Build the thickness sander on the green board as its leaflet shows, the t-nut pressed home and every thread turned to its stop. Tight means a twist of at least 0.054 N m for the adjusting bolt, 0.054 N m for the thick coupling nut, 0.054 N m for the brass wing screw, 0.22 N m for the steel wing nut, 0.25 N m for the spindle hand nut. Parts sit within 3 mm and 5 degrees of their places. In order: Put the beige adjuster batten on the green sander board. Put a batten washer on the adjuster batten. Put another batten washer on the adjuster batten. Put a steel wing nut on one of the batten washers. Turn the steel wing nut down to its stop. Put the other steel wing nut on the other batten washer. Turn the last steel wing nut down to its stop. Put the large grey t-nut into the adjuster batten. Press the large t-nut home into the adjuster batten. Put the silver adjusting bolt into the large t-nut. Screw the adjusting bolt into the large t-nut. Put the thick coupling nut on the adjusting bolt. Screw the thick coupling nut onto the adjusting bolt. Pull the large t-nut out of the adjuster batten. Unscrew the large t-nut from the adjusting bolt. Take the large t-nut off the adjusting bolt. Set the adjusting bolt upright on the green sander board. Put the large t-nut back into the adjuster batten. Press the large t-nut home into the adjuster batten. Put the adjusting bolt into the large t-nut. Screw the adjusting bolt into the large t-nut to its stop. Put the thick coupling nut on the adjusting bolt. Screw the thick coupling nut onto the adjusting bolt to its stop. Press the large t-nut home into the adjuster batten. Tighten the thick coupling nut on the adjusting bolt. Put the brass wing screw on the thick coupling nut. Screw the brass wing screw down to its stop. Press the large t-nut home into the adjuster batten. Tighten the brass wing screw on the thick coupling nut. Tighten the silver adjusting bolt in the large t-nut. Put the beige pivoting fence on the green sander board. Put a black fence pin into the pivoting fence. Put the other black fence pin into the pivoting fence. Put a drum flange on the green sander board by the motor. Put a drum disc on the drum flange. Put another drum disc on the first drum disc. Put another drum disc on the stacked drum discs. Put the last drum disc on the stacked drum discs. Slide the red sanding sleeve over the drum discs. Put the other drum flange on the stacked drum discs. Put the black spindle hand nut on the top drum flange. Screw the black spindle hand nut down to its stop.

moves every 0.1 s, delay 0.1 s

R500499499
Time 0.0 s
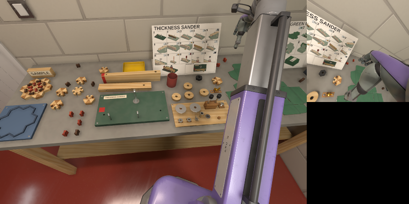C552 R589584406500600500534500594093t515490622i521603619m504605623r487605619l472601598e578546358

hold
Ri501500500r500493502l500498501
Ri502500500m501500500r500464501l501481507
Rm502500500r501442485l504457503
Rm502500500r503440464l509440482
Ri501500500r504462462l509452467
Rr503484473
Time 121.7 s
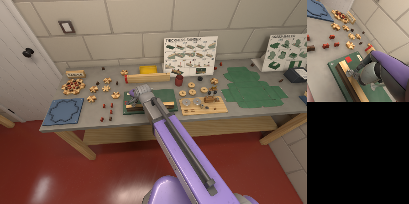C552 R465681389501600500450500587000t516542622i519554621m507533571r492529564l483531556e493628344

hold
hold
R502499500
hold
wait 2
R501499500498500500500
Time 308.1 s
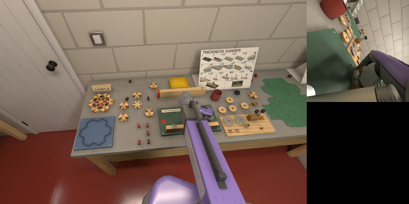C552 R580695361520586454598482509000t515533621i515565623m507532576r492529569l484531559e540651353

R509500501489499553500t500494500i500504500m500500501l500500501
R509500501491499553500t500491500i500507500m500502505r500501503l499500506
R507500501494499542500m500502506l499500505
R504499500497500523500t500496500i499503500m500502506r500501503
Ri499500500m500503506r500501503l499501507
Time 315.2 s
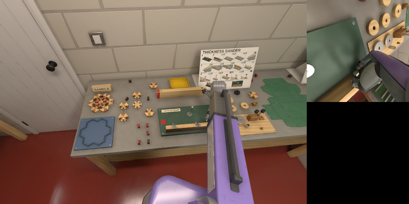C552 R581694361453566441578562507011t515526622i515570623m507533581r491530575l482531565e577638361

R500500499i500499500r500501502l500501505
Rm499501502r500500501
Rm499501502r500500501
R501500499500500504500t500503500i500495499m500502502l500500502
R502500500499500512500t501505500i501493499
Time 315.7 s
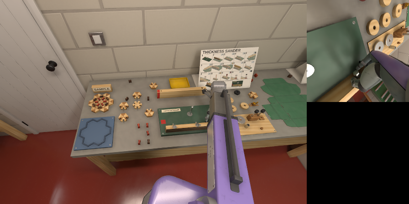C552 R581694361453566441578562507010t515526622i515569623m506535586r491531578l482532570e578638361

R502500500499500513500i500495499
R502500499499501508500t500504500i500500501
Rt500501500i500505501
R500499499500500500500t500503499i501500500m500500499r500500498l500500499
R499498499502500487500t501509497i501492498m500499496r500499496l501500497
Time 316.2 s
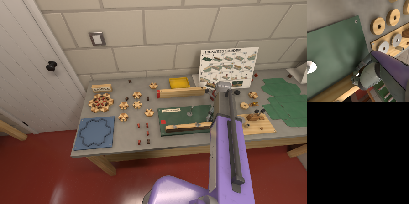C552 R581694361444558441569572506005t515532622i516567623m507536586r491531579l482532570e584639362

R496497498504500466500t501513496i501486497m500498496l502499496
R492496498507501448500t500498501i499504501m500501502r500500501l500500502
R491497497511501441500t500502500i500503501m500501503r500500501l500501503
R491499497513500440500t501506498i501496499m500500499r500500498l500500499
R491501497512499440500t501511496i501490498m500498496r500499496l502499496
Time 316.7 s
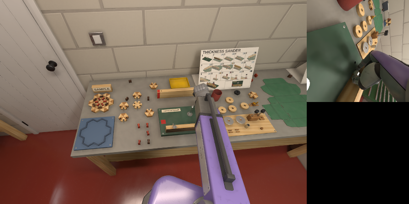C552 R581694361496586449599510509002t515534621i516565623m507536586r491531578l482532570e558640357

R493501499510499451500t501511496i501491498m500498496r500499496l502499496
R496500500506499473500t501512496i501490498m500498496r500499496l502500496
Rm500499496r500499496l501499496
Rm500499496r500499496l501499496
Rt502514496i502488497m500499496r500499496l501499496
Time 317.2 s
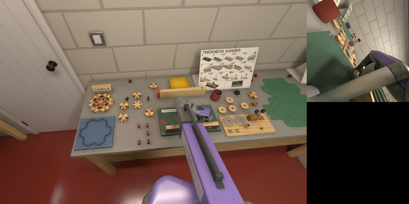C552 R580695361543580459590456507000t515535621i516563622m507533579r492530572l484530562e535657352

Rt501510497i501491498l500500498
Rt500503499i500497500m500500501r500500501l500500501
R501499499499500504500t500499499i500501500
R504499500496500521500r500501502l500500502
R507498500492501539500t500499500
